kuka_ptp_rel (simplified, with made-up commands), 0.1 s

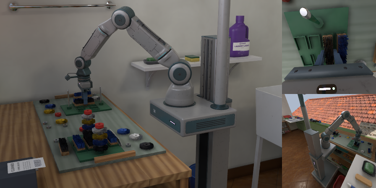R joints 30 41 -15 99 10 39 -49, 457 -368 930, -1 -7 -100, -2 -100 7, 29. Torso joints 575. Base. Camera 896 1451 1465, -38 -89 -26, -92 40 -2

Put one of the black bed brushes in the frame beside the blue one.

PTP_REL {A1 0.65, A2 0.46, A3 0.42, A4 -0.73, A5 0.32, A6 0.85, A7 -0.58}
GRIP(0.0)
